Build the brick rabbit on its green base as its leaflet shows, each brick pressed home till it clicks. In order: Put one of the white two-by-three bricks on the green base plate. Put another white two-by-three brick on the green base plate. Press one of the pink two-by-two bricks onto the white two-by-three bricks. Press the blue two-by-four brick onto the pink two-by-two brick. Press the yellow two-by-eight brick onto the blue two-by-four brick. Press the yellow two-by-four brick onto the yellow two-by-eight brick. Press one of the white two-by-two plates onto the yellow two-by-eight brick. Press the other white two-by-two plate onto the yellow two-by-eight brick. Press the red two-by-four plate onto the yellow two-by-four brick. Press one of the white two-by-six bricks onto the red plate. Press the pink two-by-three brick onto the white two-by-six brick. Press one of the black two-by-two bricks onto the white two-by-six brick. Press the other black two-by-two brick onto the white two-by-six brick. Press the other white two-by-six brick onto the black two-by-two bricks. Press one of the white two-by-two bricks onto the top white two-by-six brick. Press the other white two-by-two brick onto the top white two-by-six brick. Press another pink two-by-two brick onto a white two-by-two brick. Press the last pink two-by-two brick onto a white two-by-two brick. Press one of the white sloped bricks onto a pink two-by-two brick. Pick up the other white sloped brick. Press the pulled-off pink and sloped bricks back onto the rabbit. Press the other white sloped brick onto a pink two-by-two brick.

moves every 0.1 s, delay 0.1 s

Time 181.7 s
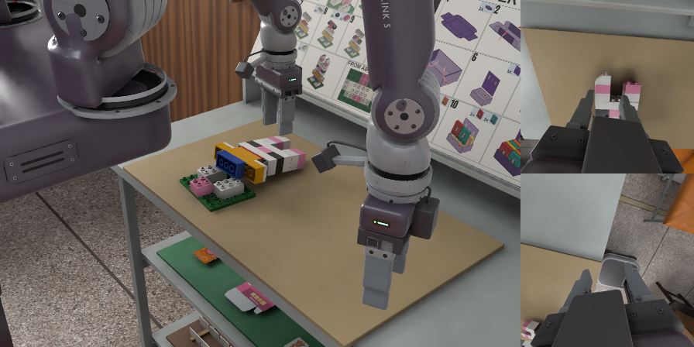C530 R535622392499600500456500410061e513498397 L506639536498600498556499417047e465531517

L496508505500492501500
L497506504
hold
L499499500501500499500
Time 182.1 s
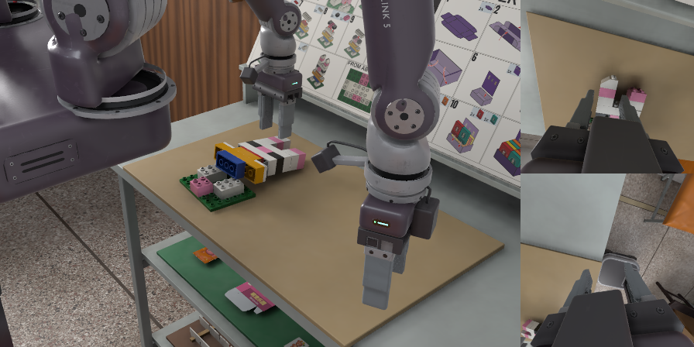C530 R535622392499600500456500410061e513498397 L505642538496600497565500424047e465534518

hold
L499499500
hold
hold
hold
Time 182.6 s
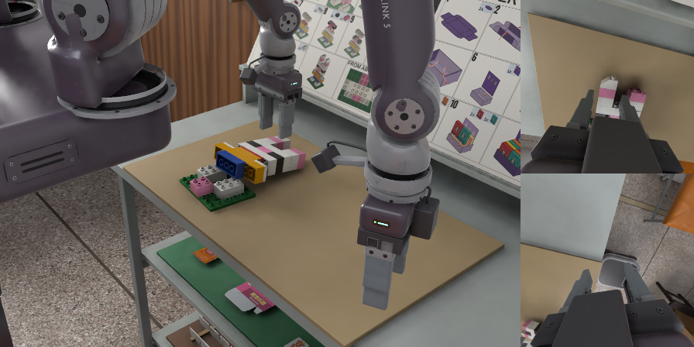C530 R535622392499600500456500410061e513498397 L505642538497600498565501424047e465534518

L498503500
L498508500
L498515500
L498518500
L498517500
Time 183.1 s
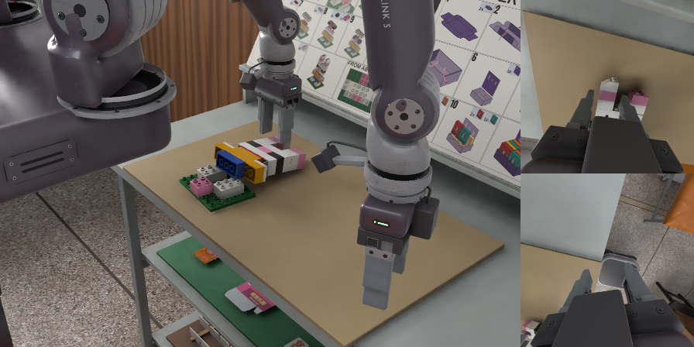C530 R535622392499600500456500410061e513498397 L505646538497600498565501424047e465537518

L498514500
L499509500
L499505500
hold
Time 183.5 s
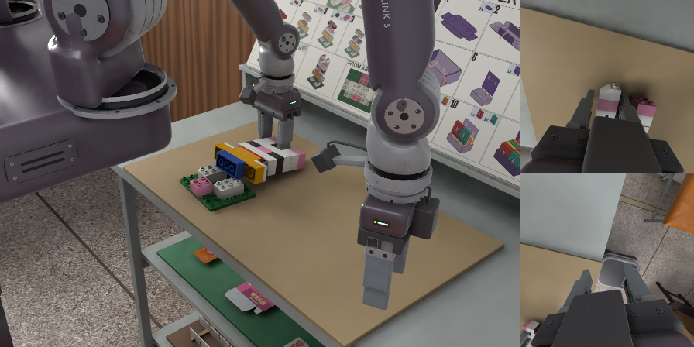C530 R535622392499600500456500410061e513498397 L505652538497600498565501424047e465543518

L499500500
hold
hold
L499499500499500500497
L499499500499500500496
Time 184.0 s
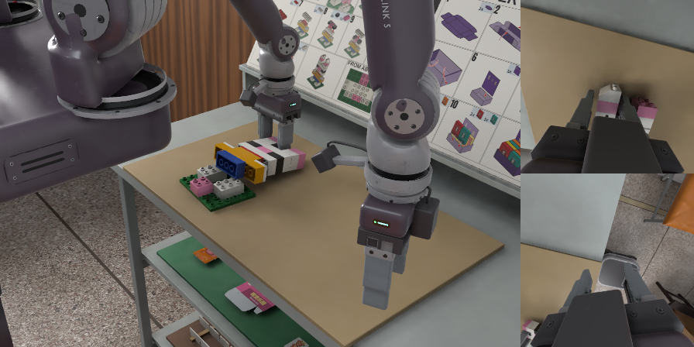C530 R535622392499600500456500410061e513498397 L505653538497600498565500424047e465544518

hold
L499499500500500499497
hold
L498499500500500500497
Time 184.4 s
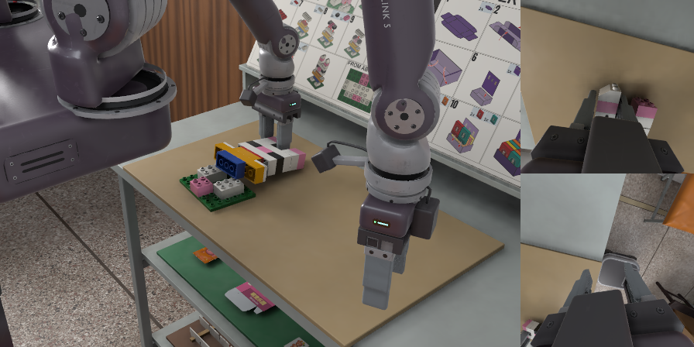C530 R535622392499600500456500410061e513498397 L505653538498600497565500424040e465544519

hold
L499499500500500500497
hold
hold
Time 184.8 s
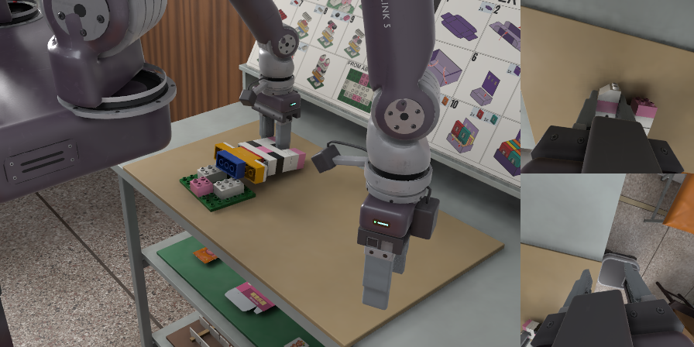C530 R535622392499600500456500410061e513498397 L505653538497600497565500424035e465544519

hold
hold
L499499500500500500507
hold
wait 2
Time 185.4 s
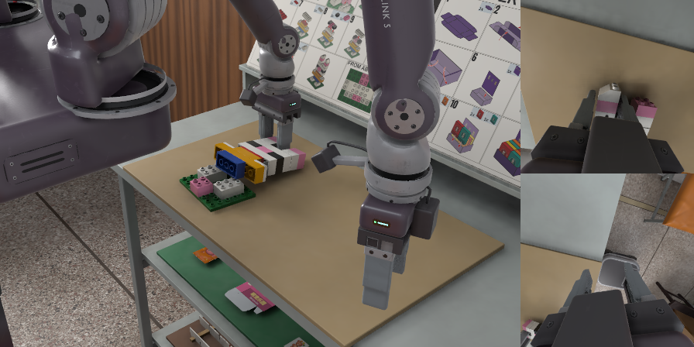C530 R535622392499600500456500410061e513498397 L505653538497600497565500424042e465544519

L500501502
L504504505
L505505506
L501505503
L499503501
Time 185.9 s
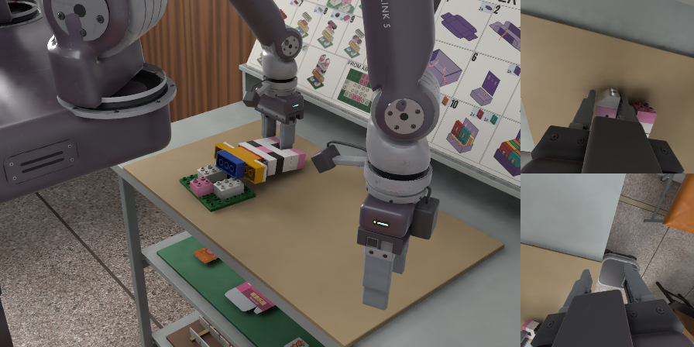C530 R535622392499600500456500410061e513498397 L506655539497600497565500424042e466547519

hold
hold
hold
L499499500500500500497
L499499500500500500496
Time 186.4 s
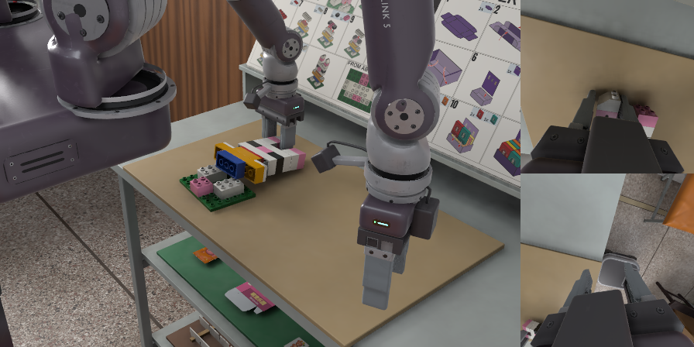C530 R535622392499600500456500410061e513498397 L506655540497600497565500424042e466548519

hold
L499499500500500499497
hold
L498499500500500500497
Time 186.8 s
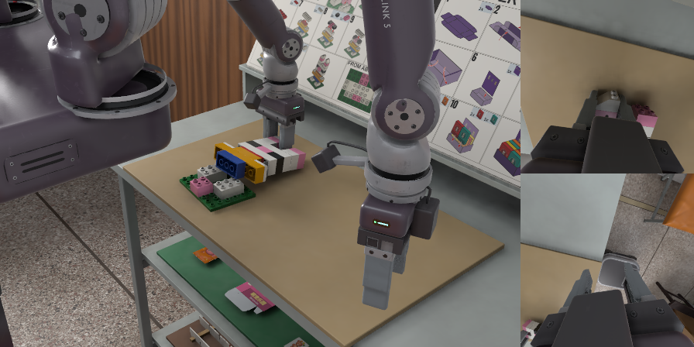C530 R535622392499600500456500410061e513498397 L507655540497600497565500424036e466548519

hold
hold
L499499500500500500496
L499499500500500500509
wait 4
L499497500500499500500
L498493500
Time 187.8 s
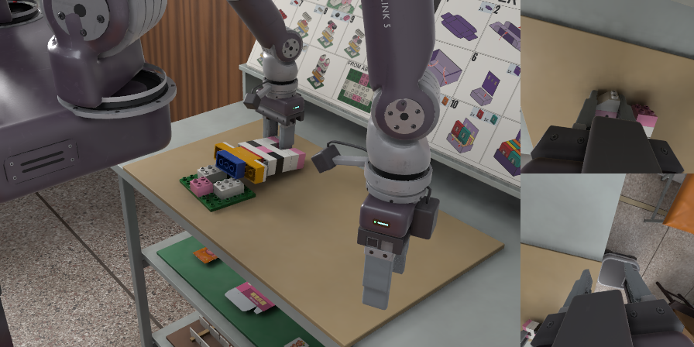C530 R535622392499600500456500410061e513498397 L506655540497600498565500424036e466548519

L498488500499499501500
L498483499
L497477498498500502500
L495473497498501502500
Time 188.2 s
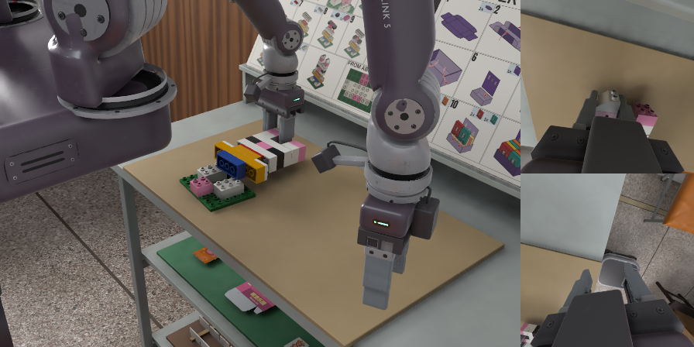C530 R535622392499600500456500410061e513498397 L506650539496600497566500425036e466544519

L493472496498501503500
L492472494498500503500
L491474493497500503500
L491478494
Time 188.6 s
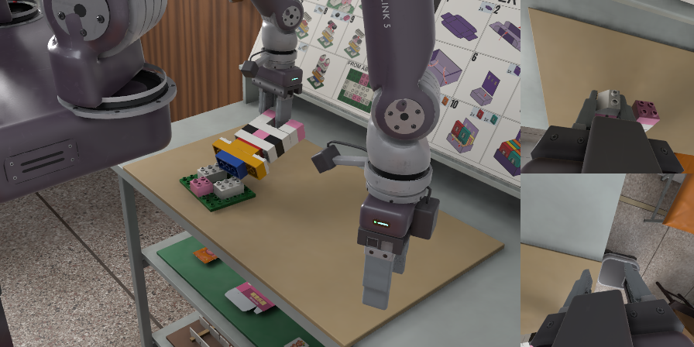C530 R535622392499600500456500410061e513498397 L504639537493600494565500424036e465533519

L492484495498500502500
L494489496
hold
hold
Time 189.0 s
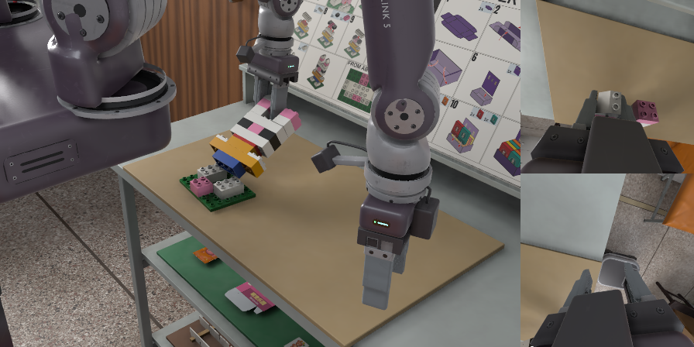C530 R535622392499600500456500410061e513498397 L501633535491599492565500424036e464526518

hold
hold
hold
L498496498501501498500
L497493496502502497500
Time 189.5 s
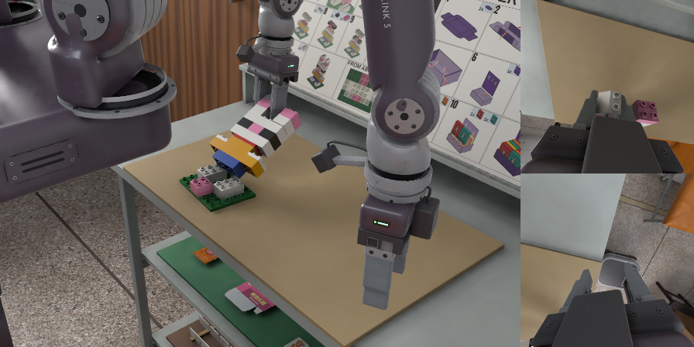C530 R535622392499600500456500410061e513498397 L501633535490599492565500424036e464526518

L495490494503503495500
L494488492504503494500
L493487490505504493500e489479487
L493486489506505492500e487480486
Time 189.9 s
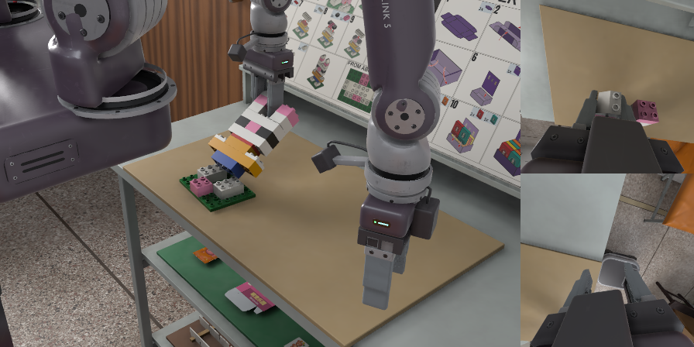C530 R535622392499600500456500410061e513498397 L500630533497600497562500422036e461519515

L493486490506505492500e486481487
L493487491505505493500
L493490493504504494500
L495493495503502495500
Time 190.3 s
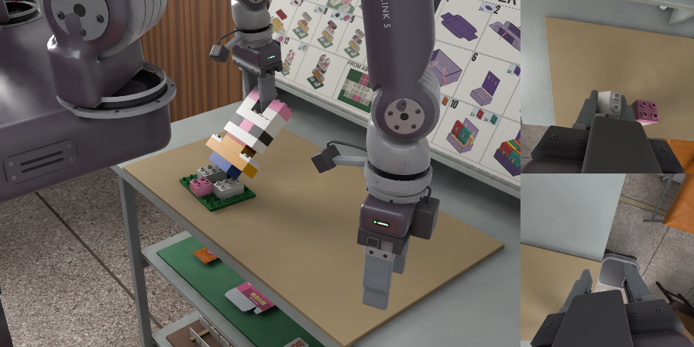C530 R535622392499600500456500410061e514498397 L498624529509599506556500417036e455511509

L496495497502502497500
L497497498
L498498499500501499500
hold
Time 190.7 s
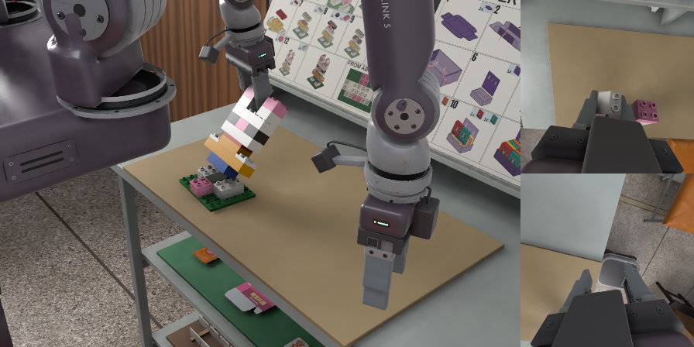C530 R535622392499600500456500410061e514498397 L497623527514599510554501416036e453508507

hold
hold
hold
L499499500500500500504
hold
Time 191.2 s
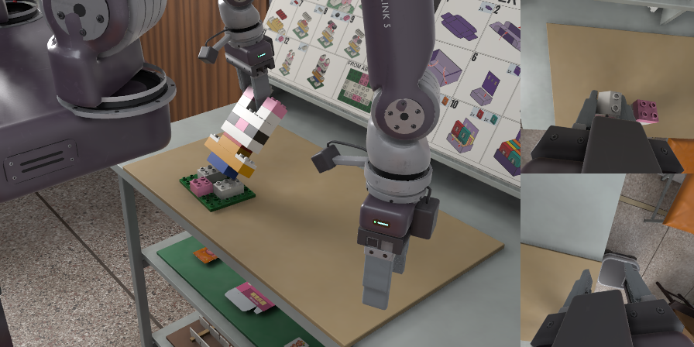C530 R535622392499600500456500410061e514498397 L497622527515598510553500415036e453508507

hold
L498498500
L499496500500502500500
L500494500500504499500
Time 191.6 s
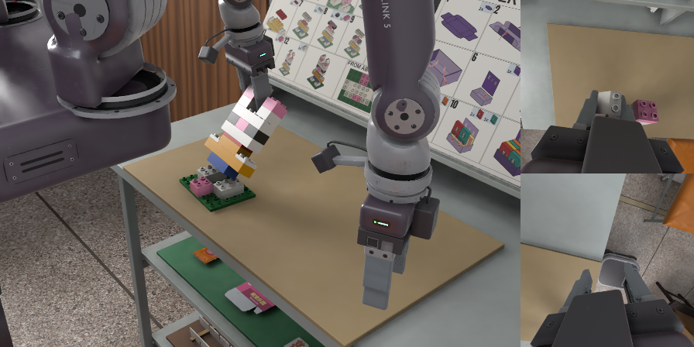C530 R535622392499600500456500410061e514498397 L497622527515598510553500415035e453508507

L502492501500507498500
L503491502501509497500
L506491503503509494500
L508491504504506491500
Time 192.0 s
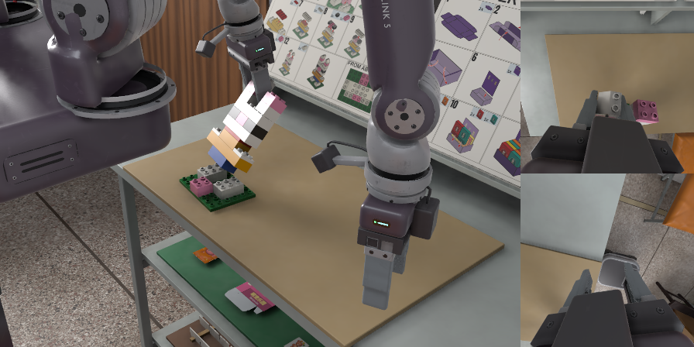C530 R535622392499600500456500410061e514498397 L498619527519598509543500410035e452506507

L510491504505503488500
L511491504506501486500
Re499500500 L510494504506501485500e499499499
L510497504506500484500e501503501
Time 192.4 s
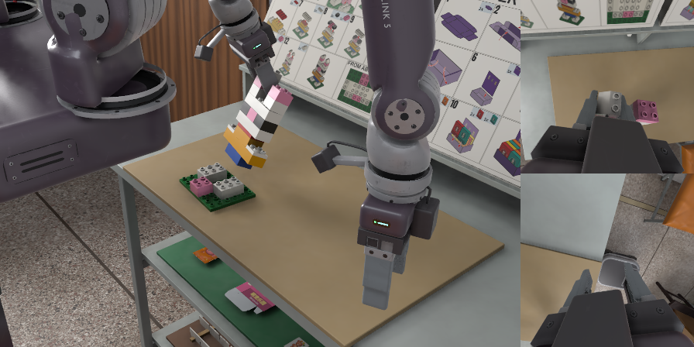C530 R535622392499600500456500410061e514498397 L503616529537591516539500408035e449504506

L509500504506500485500e501507501
L507502503506500485500e502511500
Re501500500 L506502503506500485500e502515501
L504504502505500486500
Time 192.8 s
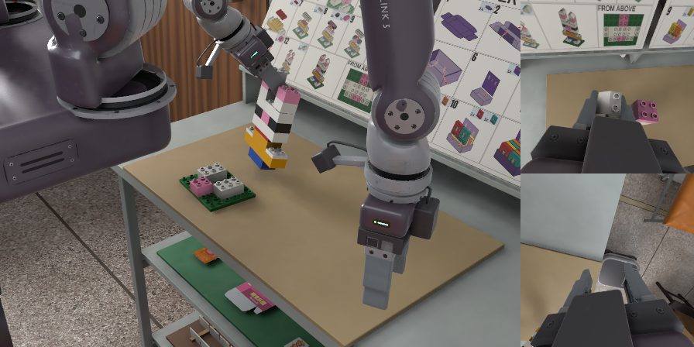C530 R535622392499600500456500410061e513498397 L507617531557579524539500408035e449507506

L503505502505500487500
L501505501504500489500
L500504501503500491500
L499503500502500494500
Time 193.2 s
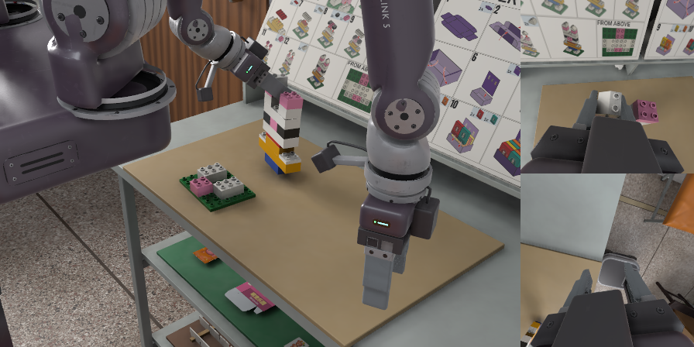C530 R535622392499600500456500410061e513498397 L509619532569566529539500408035e450514507

hold
hold
hold
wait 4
L498502500500500499500
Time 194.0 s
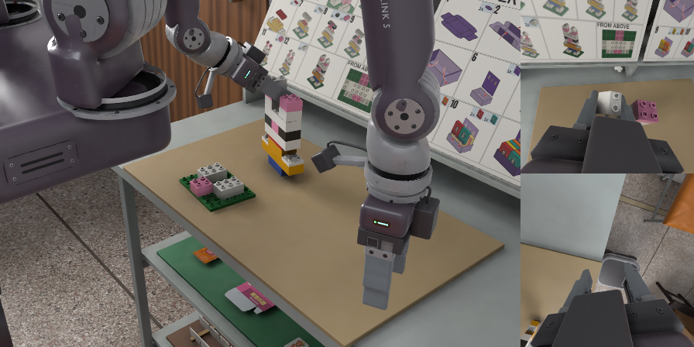C530 R535622392499600500456500410061e513498397 L509620532572563530539500408035e450517507

L498504500
L498504500
L498502500
hold
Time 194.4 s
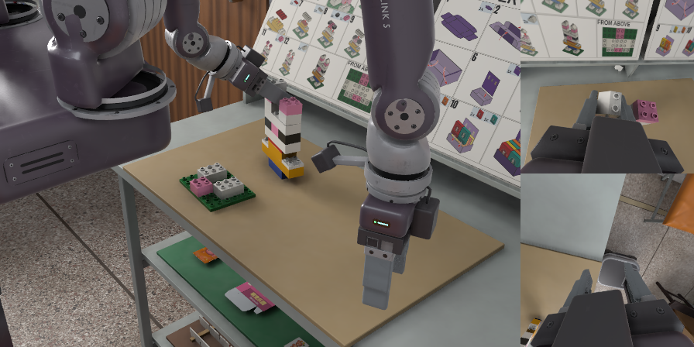C530 R535622392499600500456500410061e513498397 L509622532572562530539500408035e451519507

L498500500
hold
hold
L498500500500500500511
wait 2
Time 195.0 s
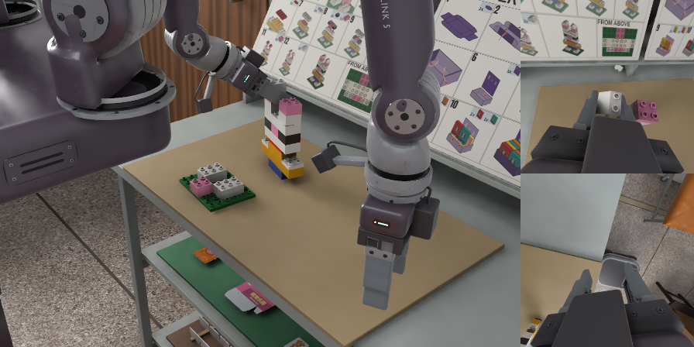C530 R535622392499600500456500410061e513498397 L509622532572562530539500408044e451519507

hold
L499499500
hold
L499498501
L500497501
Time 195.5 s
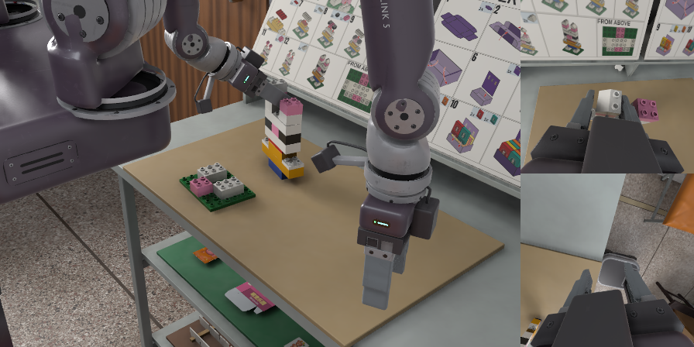C530 R535622392499600500456500410061e513498397 L509622532572562530539500408046e451519507

L500497501499500503500
L498498500496500509500
L497498499494500514500
L497500499493500517500
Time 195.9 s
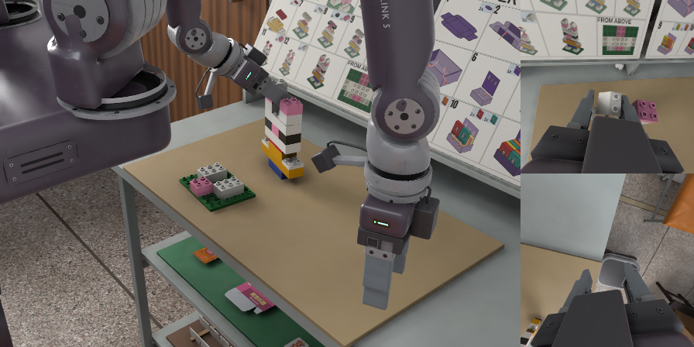C530 R535622392499600500456500410061e513498397 L509621532569567529539500408046e451516507

L497501499493500518500
L496501500493500518500
L496501499492500518500
Re499500500 L495501499493500518500e513493506
